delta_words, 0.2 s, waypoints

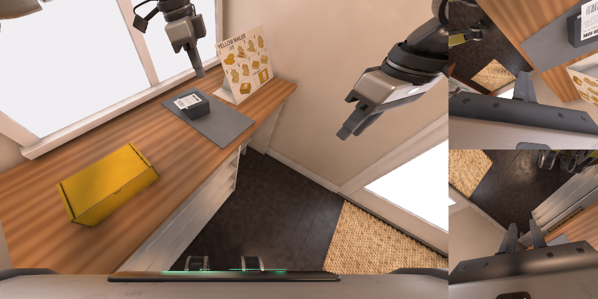R 269 226 226, 0 100 0, -94 0 -35, 26. L -66 194 420, 24 97 0, 1 0 100, 0. Base. Head 0 52. Camera 1308, 0 79 62, 100 0 0

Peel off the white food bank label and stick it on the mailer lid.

R right 0 tipaway 0 L right 0 B500500573
